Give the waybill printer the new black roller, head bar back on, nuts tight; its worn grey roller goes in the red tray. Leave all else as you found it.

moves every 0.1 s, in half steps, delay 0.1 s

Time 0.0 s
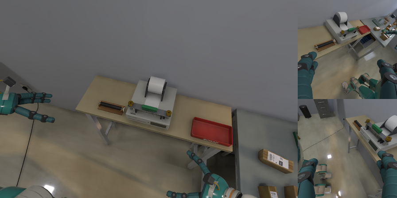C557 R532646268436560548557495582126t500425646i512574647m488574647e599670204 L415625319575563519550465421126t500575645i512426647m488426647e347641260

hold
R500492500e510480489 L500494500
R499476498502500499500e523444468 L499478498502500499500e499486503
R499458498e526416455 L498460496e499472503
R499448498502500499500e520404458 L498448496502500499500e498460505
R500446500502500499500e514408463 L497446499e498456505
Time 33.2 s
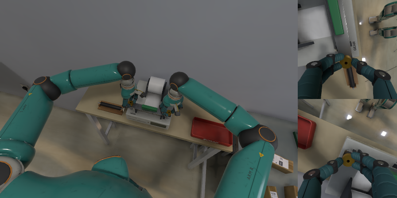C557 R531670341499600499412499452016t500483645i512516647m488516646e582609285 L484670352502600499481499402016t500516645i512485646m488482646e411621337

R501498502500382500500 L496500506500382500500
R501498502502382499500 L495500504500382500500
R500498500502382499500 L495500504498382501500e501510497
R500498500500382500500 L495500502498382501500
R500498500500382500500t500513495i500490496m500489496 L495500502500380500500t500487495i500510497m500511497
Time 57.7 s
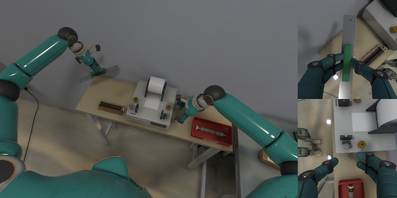C557 R530664338468593521527488596039t500472645i512527647m488528646e598606266 L440657393526596513548499412009t500513645i512486646m488486646e378614329

R382500530503500497500
R382500531503500497500
R382500531503500497500
R382500531e416500576
R383502533504500498500e409496570
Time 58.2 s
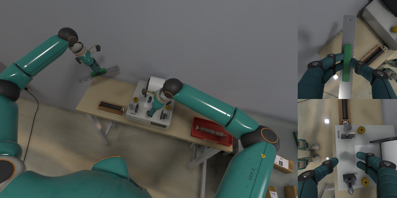C557 R497664346471593522527485595039t500472645i512527647m488528646e578609289 L440657393525596513548499412009t500513645i512486646m488486646e378614329

R383508533505500496500
R387524532
R391540530503502497500
R399552528505502496500
R407554527e403524522
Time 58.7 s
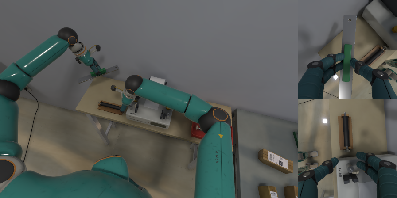C557 R467674355475593525527482595039t500472645i512527647m488528646e549613302 L440657394526596513548499412009t500513645i512486646m488486646e378614329

R424550521504500498500
R441538516
R468522508502500499500
hold
hold
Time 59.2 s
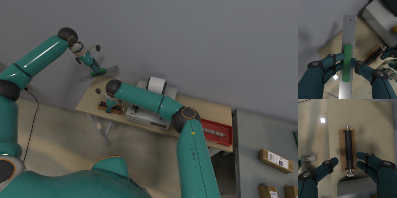C557 R456680357476593526527480594039t500472645i512527647m488528646e535617304 L440657394526596513548499412009t500513645i512486646m488486646e378614329

hold
R492524512500498500500
R486546522
R484558523
R485554520
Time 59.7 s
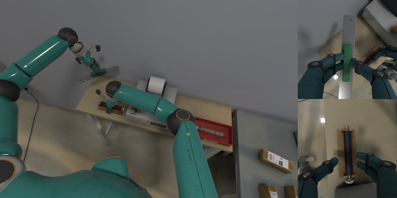C557 R454688361476593526526481595039t500472645i512527647m488528646e529622303 L440657394526596513548499412009t500513645i512486646m488486646e378614329

R489544514t500506498i500495499m500496499
R493528510502500499500t500503500i500497500m500497500
R497516503t500504500i500496500m500496500
R498506501t500503501i500496501m500496501
Rt500504500i500496500
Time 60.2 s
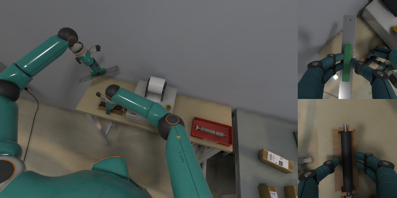C557 R452696363476593526526480595030t500476645i512523646m488524646e523626302 L440657393526596513548499412009t500513645i512486646m488486646e378614329

R500500500t500504500i500495500m500496500
Rt500504500i500495500m500495500
Rt500504500i500495500m500495500
Rt500504500i500495500m500495500
Rt500499500i500499500m500495500
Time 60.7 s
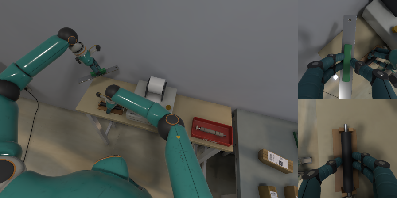C557 R452696363476593526526480595019t500481646i512517647m488517647e523626302 L440657393526596513548499412009t500513645i512486646m488486646e378614329

Rm500495500
Rt500506498i500494498m500496498
Rt500518493i500487495m500489495
Rt500526488i500481492m500483492
Rt500526487i500480491m500481492
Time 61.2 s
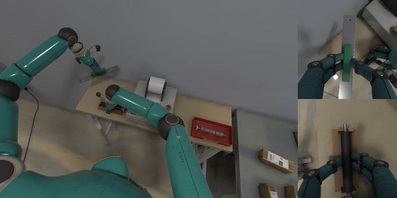C557 R452696363476593526526480595015t500483645i512516646m488515646e523626302 L440657393526596513548499412009t500513645i512486646m488486646e378614329

hold
R500498500t500524488i500479491
R500490500
R500478500
R500464500e508474507
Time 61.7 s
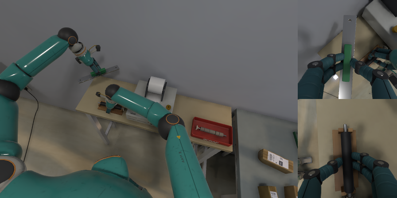C557 R452694364476593527526480595015t500483644i512516646m488515646e524625302 L440657394526596513548499412009t500513645i512486646m488486646e378614329

R501452497500496500500
R504442498497482499500
R507438497494462501500
R515436495491440500500
R524440491491422500500
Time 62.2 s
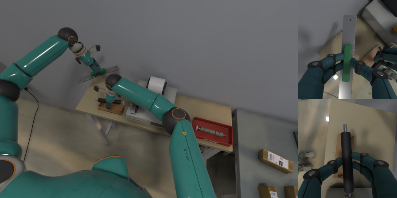C557 R454678363471594515499484599015t500483644i512516646m488515646e527617304 L440657393526596513548499412009t500513645i512486646m488486646e378614329

R532446488490410498500
R542452485489406496500
R549464482491406495500
R553476482492408493500
R548486485495422494500
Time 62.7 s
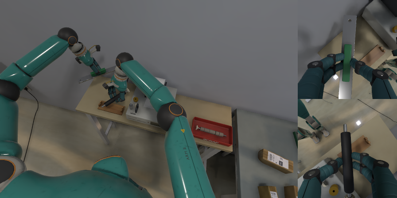C557 R466667358476595481423493564015t500483644i512516646m488515646e518610304 L440657394526596513548499412009t500513645i512486646m488486646e378614329

R538492487498440495500
R535498491497448493500
R534498489499448492500e438486484
R537496485499442492500e482492495
R545494488500434491500e516494506
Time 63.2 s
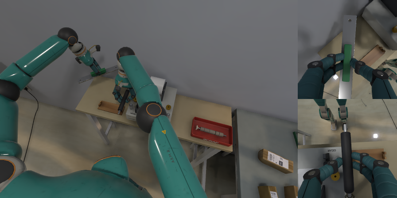C557 R477666355495595470401499515015t500483644i512516646m488515646e506606302 L440657393526596513548499412009t500513645i512486646m488486646e378614329

R548496489500430491500e552490514
R549494487500428491500
R551498481500426491500
R553492482505422491500
R557494481505416491500
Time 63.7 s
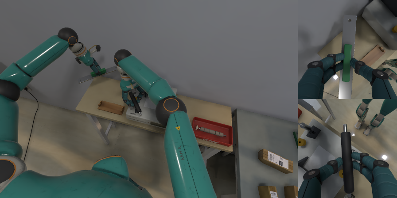C557 R491665351522595479415508447015t500483644i512516646m488515646e525602305 L440657394526596513548499412009t500513645i512486646m488486646e378614329

R560496477506412493500e597470496
R562500476508410494500e601468489
R548512480506426495500
R528526485503450497500
R510522493502474499500
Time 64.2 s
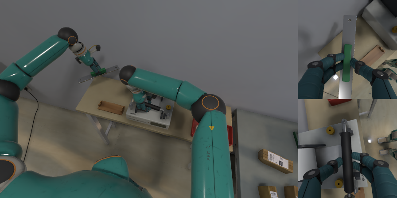C557 R506667347534594506471516406015t500483644i512516646m488515646e548598303 L440657393526596513548499412009t500513645i512486646m488486646e378614329

R501508497
R500500500
hold
R500500500
R500518500492502501500
R503540501484504503500
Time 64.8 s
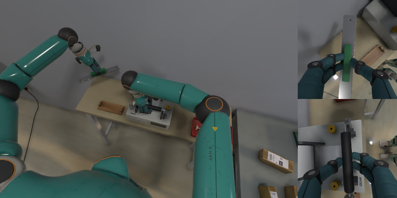C557 R506669347533594506475515405015t500483644i512516646m488515646e548599303 L440657393526596513548499412009t500513645i512486646m488486646e378614329

R503542501486504504500
R500532500
R500524500 Lt500470483m500530483
R500522500t500520491i500482492m500483493
R500514500t500509497i500492497m500493497
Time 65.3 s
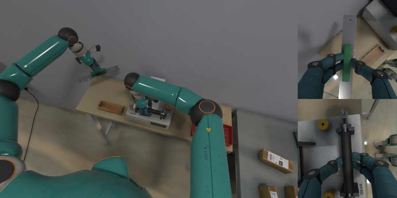C557 R506679347531595498472507404015t500483644i512516646m488515646e546606303 L440657393526596513548499412009t500513645i512487646m488487646e378614329

R500506500t500499500i500501500m500501500
R500502500t500498500i500502500m500502500
Rt500497500i500503500m500503500
Rt500497500i500504500m500504500
Rt500491500i500509500m500509500
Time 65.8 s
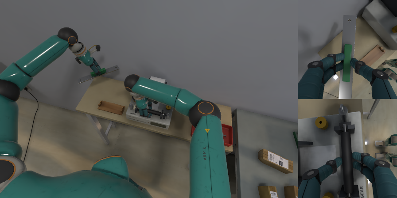C557 R506680347531595498472508404022t500480645i512519647m488519647e546606303 L440657393526596513548499412009t500513645i512487646m488487646e378614329

Rt500493500
hold
R500498500t500498501m500503500 L501496497
R493478499t500498501i500502500m500502500 L527498481500508500500
R485450500500502500500 L557498461500518500500
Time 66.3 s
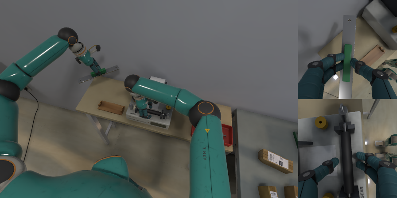C557 R506680347531595498472508404037t500472645i512527647m488527647e546605304 L440657393526596513548499412009t500513645i512487646m488487646e379614329

R495426498503512507500t500499500e514454496 L582498443502526499500
R514414492510528517500 L594500435503532501500
R554430484517542523500 L598500431503534501500
R596462478521552528500 L600500430500532500500e545506517
R618480475527556530500 L600500430500532500500e552504518
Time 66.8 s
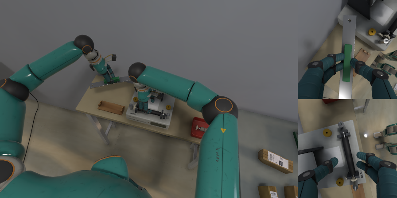C557 R512661345518598502449511415039t500471646i512528647m488528647e565596296 L464657376528596507522501402009t500513645i512487646m488487646e388617333

R620482474529558526500 L600498430502534499500e561506518
R617484471532558523500 L597498429502534499500e567508516
R617484471534556517500 L597500432502532499500e572506513
R615484472534556513500 L598500431500532500500e577504511
R609486475535554510500 L597500432500532500500
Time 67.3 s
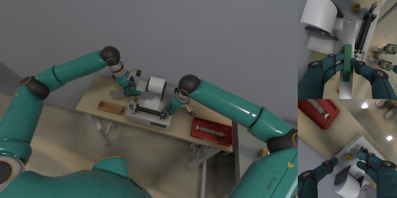C557 R544657339503596527410515459040t500471646i512528647m488528647e598594267 L491658357529596499491502400009t500513645i512487646m488487646e407619337

R596488478532548507500 L580512444502526499500
R575488481526538504500 L556528459502520499500
R543492489515522500500 L530534480500512500500
L510532493
L498518501
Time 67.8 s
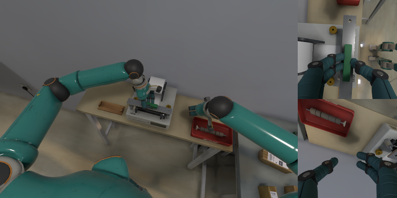C557 R564654335511588546401516495040t500471646i512528647m488528647e605593250 L508665345529596494472502404009t500513645i512487646m488487646e419623337

L498506501
hold
R502500499500502500500
hold
R500500500500500500500
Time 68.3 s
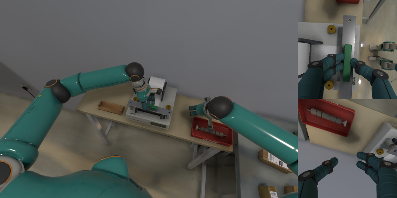C557 R564654335512588546401516496040t500471646i512528647m488528647e605593250 L508666345529596494472502404009t500513645i512487646m488487646e419624337

hold
L498498501499500498500
L498500501498498496500
L498504501
L498506501
L498510501
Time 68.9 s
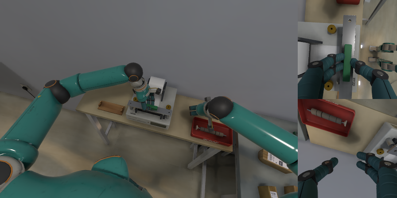C557 R564654335512588546401516495040t500471646i512528647m488528647e605593250 L507667346530595493473502404009t500513645i512487646m488487646e417625336

L500512500
L499514498
L499512498
L500508500
hold
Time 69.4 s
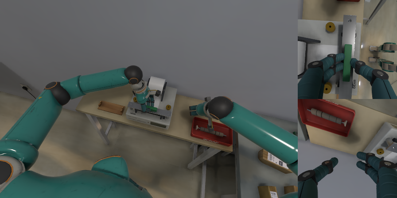C557 R564654335512588546401516495040t500471646i512528647m488528647e605593250 L507670346530595493473502404009t500513645i512487646m488487646e417627336

hold
R484504509494500501500 L500498500t500473486i500525487m500525487
R468508521488500503500 L499496498t500488495i500511495m500511495
R459510530485500505500 L500478500t500501500i500499500m500499500
R453510532481500506500 L499458503498494501500t500502500i500498500m500498500
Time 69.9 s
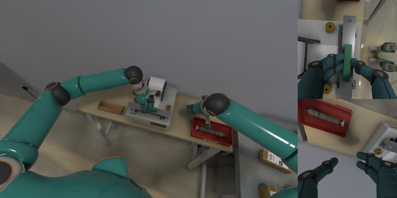C557 R560655338511591541401514495040t500471646i512528647m488528647e602595259 L507670345530595493473502404010t500514645i512486647m488486646e417626336

R449510532478500505500e461502573 L490448511501466506500t500503500i500497500m500497500
R448512535478500505500 L479458521501434513500t500504500i500495500m500496500
R445512538478500505500 L471478533499418516500t500513500i500487500m500487500e502470505
R445512538479500507500 L465494540495414518500m500489500e506476504
R447512537481500506500 L463504543492412517500e510486502
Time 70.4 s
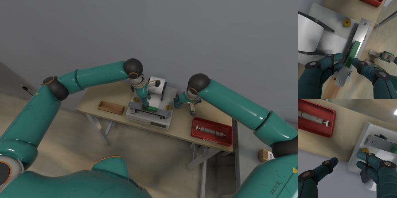C557 R544659348505598519401506492040t500471646i512528647m488528647e589597279 L501660353518598506530501405032t500525646i512476647m488476646e418618338

R451514533480500505500 L463508543491412515500t500504500
R456514529483500506500 L462504546489412514500
R465518525485500505500 L463508545487414510500m500499500
R479526516486500504500 L472522535486422508500
R492528506490500502500 L479532523489436505500
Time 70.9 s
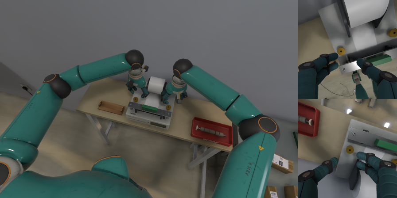C557 R533663354501600504400501492040t500471646i512528647m488528647e575601291 L492663364502600503587500450039t500529646i512472647m488472646e422618338

R501518502495500502500 L492522510495464502500
R500504500 L497506503498488501500
hold
hold
R502524499t500501500i500499500m500499500 L500524500t500499500i500501500
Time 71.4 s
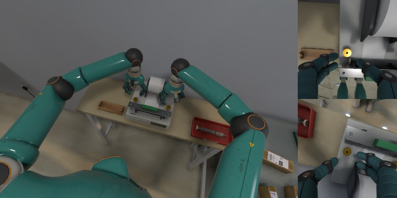C557 R533666354499600500400499492040t500471646i512528647m488528647e574603292 L490666366500600499596500472039t500529646i512472647m488472646e422620337

R502546499502500499500 L502546499501500497500m500501500
R502556499 L502556499e494524496
R500550500 L501550502
R500540500 L500538500
R500526500t500504500i500496500m500496500 L502526499t500496500i500504500m500504500
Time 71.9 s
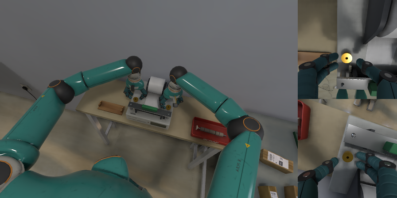C557 R533679354499600501400500491038t500472646i512527647m488527647e574610292 L490679366501600499596499472038t500528646i512473647m488473646e421626336

R500514500t500505500i500495500m500495500 L500514500t500495500i500505500
Rt500505500i500495500m500495500 L500506500t500495500i500505500m500504500
Rt500505500i500495500m500495500 Lt500495500i500505500m500504500
Rt500505500i500495500m500495500 L500500500t500495500i500505500m500504500
Rt500505500i500495500m500495500 Lt500495500i500505500m500504500
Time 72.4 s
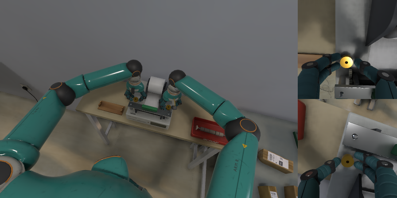C557 R533681354500600501400500492026t500478646i512521647m488521647e574611292 L490681366501600499596499472026t500522646i512479647m488478646e421627336

Rt500505500i500495500m500495500 Lt500495500i500505500m500504500
Rt500500499i500495500m500499500 Lt500499500i500505500m500504500
Rt500505498i500497499m500496499 Lt500498500i500501500m500501500
Rt500516494i500490496m500488496 Lt500489496i500508497m500507498
Rt500525489i500484493m500482493 Lt500479491i500514494m500514495
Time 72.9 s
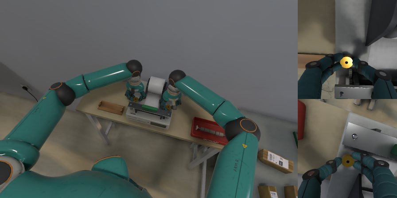C557 R533681354499600501400500492019t500481645i512517647m488518647e574611292 L490681366501600499596499472019t500518646i512483647m488481647e421627336

R500496500t500519492i500487495m500485494 L500498500t500473486i500520491m500520492
R500474500t500518492i500487495m500484494 L500486500t500475487
R500450500499492498500e503466501 L500472500i500521491m500521491
R500444500499452498500e501462502 L500458500m500522491
R499452498500408500500t500519492i500486495m500482493e502474499 L499450498
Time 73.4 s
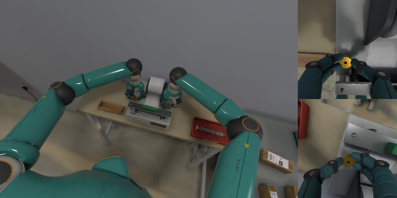C557 R533674354500600501401500484017t500483645i512516646m488518647e574606292 L490677366501600499596499471016t500515644i512484646m488481646e421624337

R498458490500390500500t500521490i500484493m500480492e506480495 L498442490500498500500
R496464482499386498500t500524489i500482493m500478491e512482492 L491444480498496501500
R493478470499386498500t500525488i500481492m500477490e518488487 L482466466498494501500
R491490460500386500500e523494483 L479486454
R492494458500384500500e524496480 L479498454500498500500
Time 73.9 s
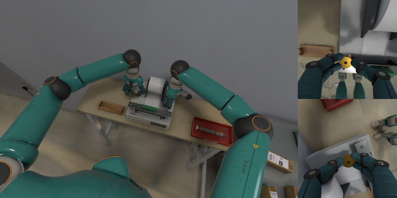C557 R532665349500600501464501407016t500483645i512515646m488518647e578601289 L487665360501600499597499475015t500515645i512484646m488482646e416621337

R492504458499388498500e521500484 L483508462500498500500
R494514468499404498500e516506486 L490514478
R497520479500426500500e511510491 L496516491498498501500
R498512490500460500500 L499510498
R500506496498488501500
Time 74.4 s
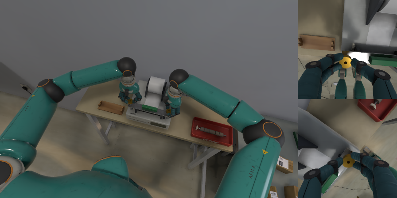C557 R530667340500600501548501412016t500483645i512515646m488518647e582603286 L484667353501600499597499476015t500515645i512484646m488482646e413624337

R500498500
R500500500500500500500
hold
R502502504 L502502499502500499500
R503502507498500501500 L503504501
R502504505 L503506501
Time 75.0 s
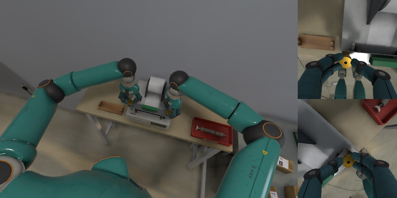C557 R531668341500600500550501413016t500483645i512515646m488518647e582603286 L484668353501600500597499476015t500515645i512484646m488482646e413624337

R499506503 L501508502
R500508500 L500508500
R500508500 L500508500
R500506500
hold
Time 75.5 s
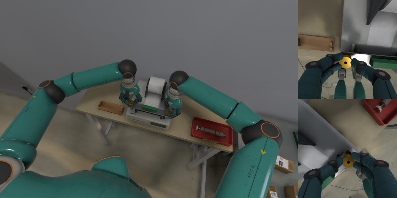C557 R531670341500600500550500413016t500483645i512515646m488518647e582604286 L485670353501600499597499476015t500516645i512484646m488482646e413625336

hold
R500500500500548500500 L500500500502548499500
R501502502500598500500 L499502498502598499500
R502502499500614500500e502498499 L499502498502614499500
R502502499500614500500 L498502501500614500500
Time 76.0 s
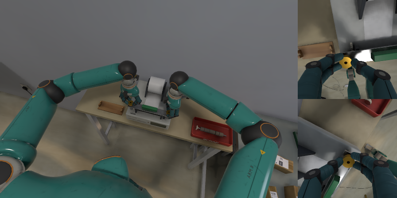C557 R531670341499600499495499400016t500483645i512515646m488518647e582604286 L485670352501600500569499427015t500516645i512484646m488482646e412623337

R502502499500616500500 L498500501500616500500e493480503
R502502499500616500500 L496500502500616500500
R500502500500616500500 L496500502503616501500
R500502500499616498500e500496500 L496500502503616501500
R500502500499616498500 L497500503501616502500
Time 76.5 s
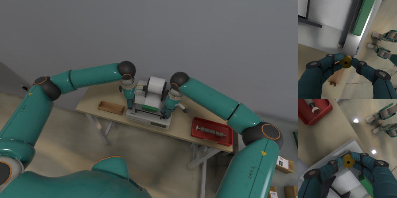C557 R531670340499600499414499449016t500483645i512515646m488518647e582604285 L484670352501600500477500403015t500516645i512485646m488482646e410619337

R500502500500616500500 L495500504500614500500
R500502500500616500500 L496500506500614500500
R500502500499616498500e498496501 L496500506503616501500
R500502500499614498500 L497500508503616501500
R501502502498616501500 L499500507503614501500
